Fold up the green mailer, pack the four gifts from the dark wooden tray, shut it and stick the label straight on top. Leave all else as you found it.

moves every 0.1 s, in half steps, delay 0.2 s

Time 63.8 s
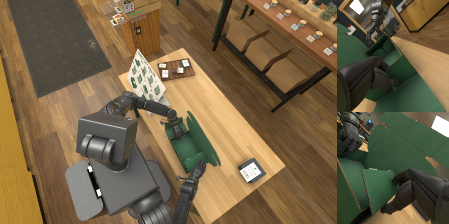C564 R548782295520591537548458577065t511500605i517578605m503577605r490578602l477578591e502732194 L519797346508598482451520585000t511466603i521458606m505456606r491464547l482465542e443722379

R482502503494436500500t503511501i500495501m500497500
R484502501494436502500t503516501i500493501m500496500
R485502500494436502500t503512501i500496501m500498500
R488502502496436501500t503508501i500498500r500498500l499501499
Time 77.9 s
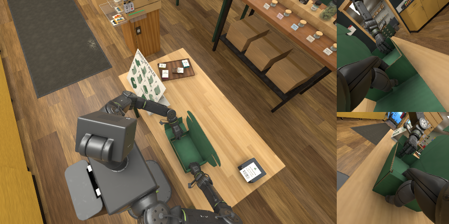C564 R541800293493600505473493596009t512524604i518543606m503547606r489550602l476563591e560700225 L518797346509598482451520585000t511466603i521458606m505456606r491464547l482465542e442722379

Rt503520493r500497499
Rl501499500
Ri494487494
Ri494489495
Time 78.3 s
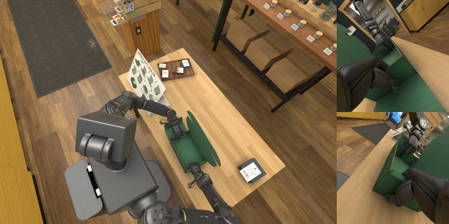C564 R541800293493600505473493596007t512524604i522542606m504546606r490549602l476561591e560699226 L518797346509598482451520585000t511466603i521458606m505456606r491464547l482465542e442722379

R500514494
hold
hold
R503518495
R501522496
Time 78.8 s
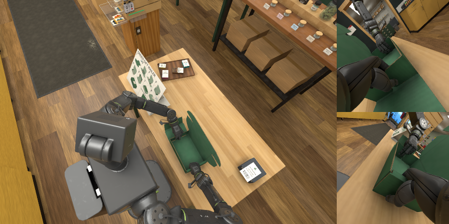C564 R541800293492600505473493596008t511524604i514543606m504546606r489549602l476561591e561699226 L518797346509598482451520585000t511466603i521458606m505456606r491464547l482465542e442722379

R501524496
R501528496
R501532496
R501534496
hold
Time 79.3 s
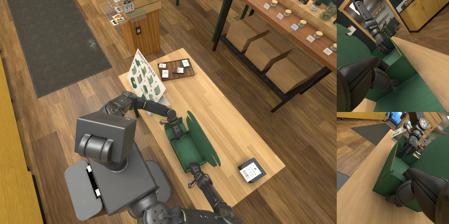C564 R541800293493600506473493596008t512524604i514543605m504546606r489549602l475560591e560700226 L518797346509598482451520585000t511466603i521458606m505456606r491464547l482465542e443722379

hold
R500534494
hold
hold
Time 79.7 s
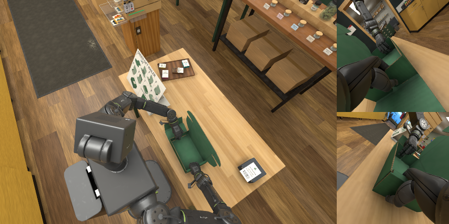C564 R541801293494600507473492596008t512523604i514543605m504545605r490549602l475560591e560700225 L518797345509598482451520585000t511466603i521458606m505456606r491464547l482465542e443722379

R505502503500500500500
hold
hold
hold
R502500501500500500500
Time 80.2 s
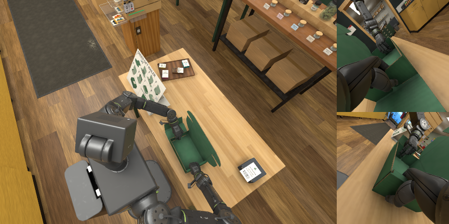C564 R541800293495600507473492596008t512523604i514543605m504545605r490549602l476560591e560700224 L518797345509598482451520585000t511466603i521458606m505456606r491464547l482465542e442722379

hold
hold
hold
Rt502521493i502488495l500499500
R500500500500500500500
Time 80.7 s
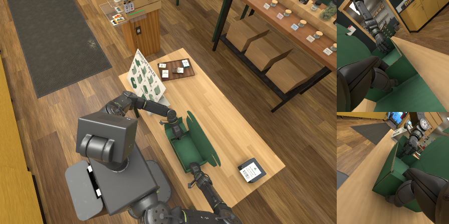C564 R541800293495600506473492596008t512523604i514543605m504546606r490549602l476561591e560700224 L518797345508598482451520585000t511466603i521458606m505456606r491464547l482465542e442722379

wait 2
Ll499500501
R500508500499502502500t501513496i500492497m500496498r500499499
R499524496498502507500t500502500i500499500m500499500r500499500
R498534494497502509500t500499500i500501500m500501500r500501500l500501500
R498536494497502509500t500499500i500502500m500502500r500502500l500502500
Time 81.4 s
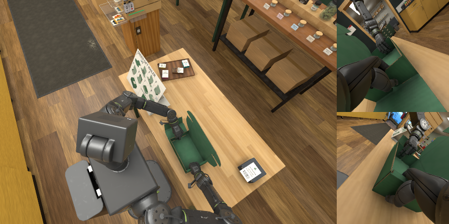C564 R541800293494600506473493596008t512523604i516543606m504546606r490549602l476560591e560700225 L518797345509598482451520585000t511466603i521458606m505456606r491464547l482466542e442722379

Rt500499500i500505501m500503500r500503500l500503500
Rt500498500i500505500m500503500r500503500l501504500
R500534492t501496500i500511499m500508500r500505500l501506500
Ri500514499l503506500
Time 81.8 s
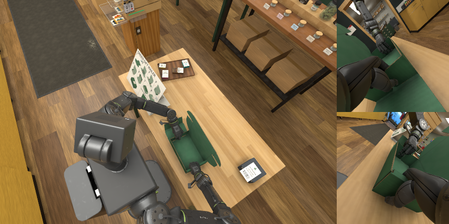C564 R541801293494600507473491596012t512520604i516543606m504547606r489551602l474561591e560701225 L518797346509598482451520585000t511466603i521458606m505456606r491464547l481465543e443722379

Rt501499500i501513499
Rt500502500i501506500l505503500
Rt500504500i501500500
Rt500505500l504501500
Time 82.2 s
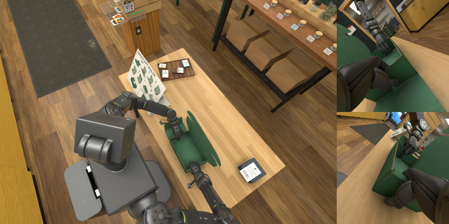C564 R541801293495600508473491596026t513517604i517557605m504555606r489555602l475567592e559701224 L518797346509598482451520585000t511466603i521458606m505456606r491464547l481465543e443722379

Rl503501500
R498534492i500499500m499498500r500497500l501502500
Rt501507498i500497499m499497499r500494500l500501500
Rt501509498i500496499
Rt501507498i500497499l500501500
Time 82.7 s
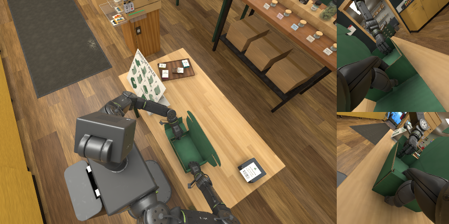C564 R541801293495600508473491596022t513521605i517556605m504555606r490555602l477569592e559701224 L518797346508598482451520585000t511466603i521458606m505456606r491464547l481465543e443722379

Rr500498500l501501500
Rt500505499r500499500
hold
Ri500501501
Rt500504499
hold
R497536490t500503500i500501500
Rt500502500
R497538490i500501500m500501500l502501500
hold
Ri500501500
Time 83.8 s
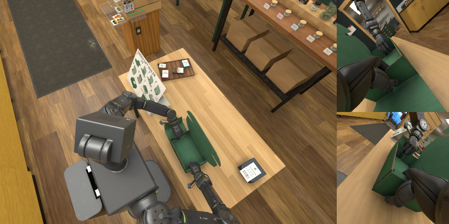C564 R541801293496600508473491596019t513521604i517553605m503552605r489550602l475570592e559701224 L518797346508598482451520585000t511466603i521458606m505456606r491464547l481465543e443722379

Rt500501499l502501500
hold
Rt500503499l501501500
R497538490t500506499i500498500m500499500l501501500
Rt501511498i500496499m501498499r500498499
Rt501513497i500494498m501497499
Rt501511498i500496499r500499499l502500500
Rt501506499i500502501m500502501r500503500l502499500
Rt500499500i500508502m500507501r500508500l502493500
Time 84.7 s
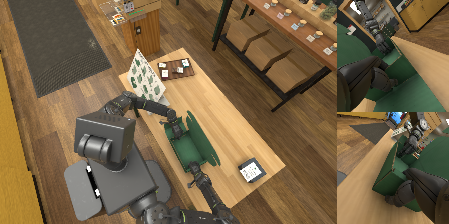C564 R541801293496600508472491596016t513522604i517551604m504552604r489550602l475572592e559701224 L518797346508598482451520585000t511466603i521458606m505456606r491464547l481465543e443722379

R496538493t500496500i500510501m499509501r500506500l502492500
Rt500496500r500508500l502493499
Rt500496500i500504500m500504500l503496499
Rt500498500l503498499
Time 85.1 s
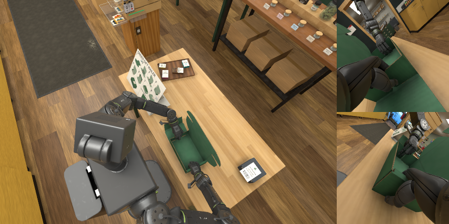C564 R541801293496600508472491596023t512521604i517556605m504557605r489556602l475566592e559701224 L518797346508598482451520585000t511466603i521458606m505456606r491464547l481465543e443722379

hold
Rt500501500l503500500
hold
Rl503501500
Rl503501500
hold
Rl503502500
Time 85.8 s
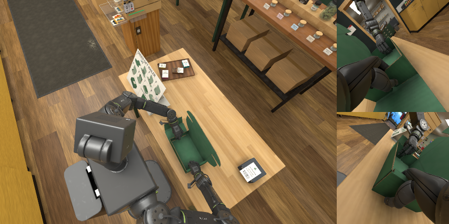C564 R541801294496600508473491596029t512519604i517560605m504560605r489561602l477562592e559702224 L518797346508598482451520585000t511466603i521458606m505456606r491464547l481465543e443722379

Rl504502500
hold
Rl502501500
hold
hold
R495540491l502500500
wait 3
R495542491
hold
Rl503500499
R505502503500500500500t500499500i500501500l504501499 L505502503500500500500
hold
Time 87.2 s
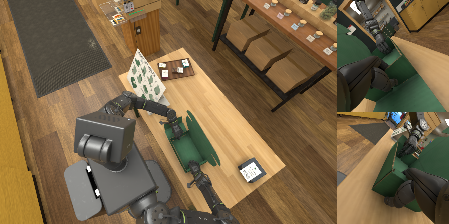C564 R541801294496600509473491596029t512519604i517560605m504560605r489561602l477562592e559702224 L518797346508598482451520585000t511466603i521458606m505456606r491464547l481465543e443722379

hold
hold
L500504500
hold
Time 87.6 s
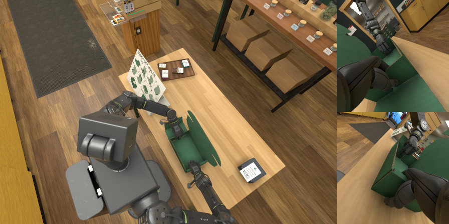C564 R542801294498600509473491596030t512518604i518561605m504560605r489561602l480563591e558703222 L519796346509598482451520585000t511466603i521458606m505456606r491464547l481465543e442722379

R499506498497500505500t500504500i500496500m500496500r500496500l497502501 Lt503480491i496512495m499512493
R502508493497500509500t500505500i500495500r500495500 L500502500t501496499i499502499m500502499
R503510491493500512500m500496500 Lt500501500i499499500m500499500
R505512488492502515500t500504500i500495500m500496500r500495500l499501500 L498500501t500501500i498498501m499498500
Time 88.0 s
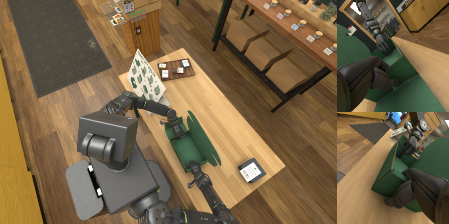C564 R542801294497600509473491596027t512519604i517559605m504559605r489559602l479564592e559702223 L519796346509598481451521585000t511466603i522458606m506456606r491464547l481465543e442722379

R507514488492502515500t500499500i500495500m500496500r500495500l500501500 L498490501t500501500i500495501m500498500
R509516487494502514500i500495500m500496500r500495500 L494464500t500501500m499497500
Ri500495500m500496500r500495500l500501500 L491436498t501507500i500490499m500492499r500501502l500500501
R505518490495502510500i500495500m500496500r500495500 L487412500t501513500i499491498m500487499r500502503l501502503
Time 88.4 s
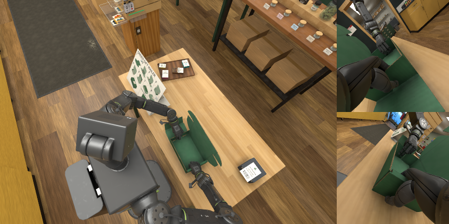C564 R542801293492600506473492596020t512521604i517553605m504554605r489553602l477565592e560700226 L518795346509598482451520585002t511469603i521454606m505454606r491464547l481465543e442722379

Ri500495500m500496500r500499500l500501500 L485398500t501516501i500485499m500485499r501503504l501501504
Ri500495500m500495500r500500499 L484392503t501511501i499488500r500501505l501501502
Ri500495500m500495500r500500499 L485402500t501505501l500500501
Rt501502500i500496500m499500500r500499500l501501500 L491432498i499497500l500500501
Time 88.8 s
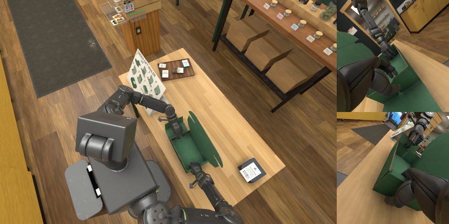C564 R542801293492600505473493596016t512520604i517547605m504549605r489551603l476566592e561699227 L516782346509598482451520585028t512482604i521442605m505440605r492466551l482467546e437716384

R504518493t501510498i500496498m500499499r500499500 Lr500500502
Rt502518495i499492496m500497498r500498499 L501486498
Rt502520493i499490494m500495497r501497499 Lr500500502l500500501
Rt502518494 Ll500500501
